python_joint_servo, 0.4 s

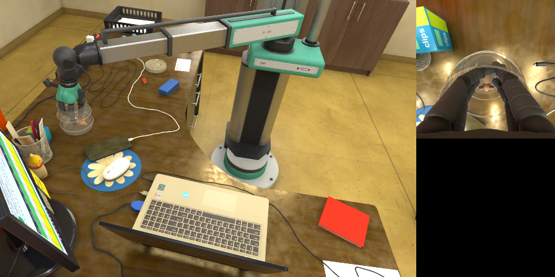R joints 53 229 220 -5 -84 129, 615 -772 806, 0 -14 -99, -100 2 0, 0, tips 18 12 140, 18 20 157, -18 21 155, -18 -20 155. Torso joints 719. Camera 1411 -223 1536, -73 -3 -68, -13 99 9
arm.servo_j([0.917, 0.229, 0.220, -0.085, -1.464, 2.251])
arm.gripper.move(0.000)
arm.move_thumb(0.018, 0.012, 0.140)
arm.move_index(0.018, 0.020, 0.157)
arm.move_middle(-0.018, 0.021, 0.155)
arm.move_ring(-0.018, -0.020, 0.155)
torso.move(0.719)

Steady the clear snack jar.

arm.move_thumb(0.018, 0.015, 0.138)
arm.move_index(0.018, 0.009, 0.155)
arm.move_middle(-0.018, 0.023, 0.155)
arm.move_ring(-0.018, -0.022, 0.155)
torso.move(0.704)
